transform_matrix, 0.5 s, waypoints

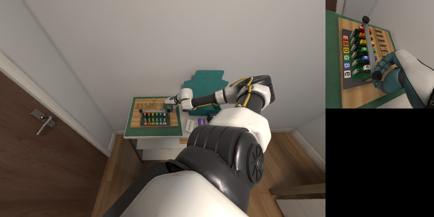R 364 -479 121, 0 0 -100, 99 12 0, 17, tips 13 30 124, 24 63 125, 6 62 125, -10 41 62, -21 40 56. Base. Head -47 49. Camera 42 -65 754, 44 -48 -76, -74 -68 0
matrix: -0.119 0.993 -0.005 0.364 0.993 0.119 0.002 -0.479 0.002 -0.005 -1.000 0.121; gripper: 0.017; thumb: 0.013 0.030 0.124; index: 0.024 0.063 0.125; middle: 0.006 0.062 0.125; ring: -0.010 0.041 0.062; little: -0.021 0.040 0.056
base: 0.000 0.000 0.000
head: -0.827 0.862

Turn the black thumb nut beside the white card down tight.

matrix: 0.469 0.883 0.000 0.363 0.883 -0.469 0.000 -0.478 0.000 0.000 -1.000 0.123; gripper: 0.001; thumb: 0.019 0.057 0.114; index: 0.022 0.051 0.121; middle: 0.005 0.051 0.121; ring: -0.010 0.041 0.058; little: -0.021 0.041 0.052
